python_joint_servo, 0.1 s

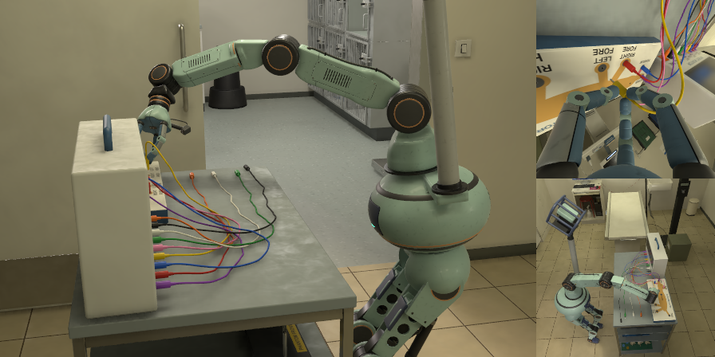R joints 8 54 47 49 76 -104, 685 81 123, 12 71 -69, 10 68 72, 10, tips 0 -19 147, 10 4 147, -8 4 146. Torso joints 272. Base. Camera 329 1868 621, 2 -95 -30, -100 -1 -1
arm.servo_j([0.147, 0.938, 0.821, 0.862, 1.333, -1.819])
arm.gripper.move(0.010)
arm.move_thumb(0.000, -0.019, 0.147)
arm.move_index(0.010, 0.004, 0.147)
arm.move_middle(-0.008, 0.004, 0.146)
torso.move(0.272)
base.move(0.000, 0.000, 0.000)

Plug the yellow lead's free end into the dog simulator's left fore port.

arm.servo_j([0.149, 0.970, 0.826, 0.907, 1.321, -1.838])
arm.gripper.move(0.000)
arm.move_index(0.003, 0.004, 0.144)
arm.move_middle(0.000, 0.003, 0.142)
